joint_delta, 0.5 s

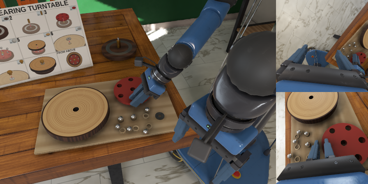R joints -21 -6 88 -34 -56 -122, 497 -167 42, 58 -27 -77, -41 -91 1, 19. L joints -5 18 97 5 -109 -168, 553 158 211, 10 -9 -99, 9 -99 10, 94. Torso joints 757. Base. Camera 760 265 584, -38 -60 -70, -84 55 -1

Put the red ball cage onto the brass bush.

R500499502500499499481 B500500500
